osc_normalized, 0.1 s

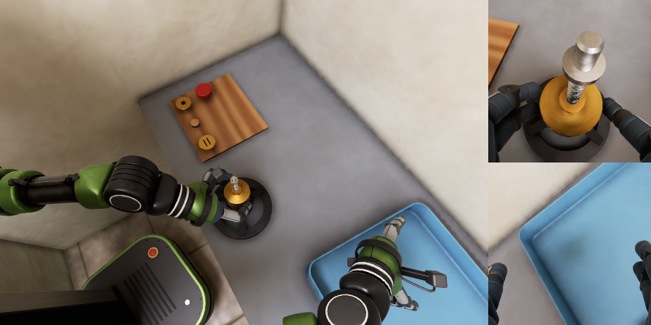R 655 -432 972, 57 -36 -74, -69 -69 -21, 126, tips 0 -75 146, 12 74 147, -12 74 147. L 515 -108 939, 66 -2 -75, -5 -100 -1, 61, tips 0 40 145, 12 -38 146, -12 -39 147. Base. Camera 428 -285 1522, 24 34 -91, 75 -66 -5

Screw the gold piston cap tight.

[0.000, 0.000, 0.000, 0.000, 0.000, 0.000, -1.00, 0.000, 0.000, 0.000, 0.000, 0.000, 0.000, 0.000, 0.000, 0.000, 0.002, -0.004, 0.000, 0.000, 0.000, 0.213, 0.03, 0.000, 0.000, 0.000, 0.000, 0.000, 0.000, 0.000, 0.000, 0.000, 0.000, 0.000, 0.000]
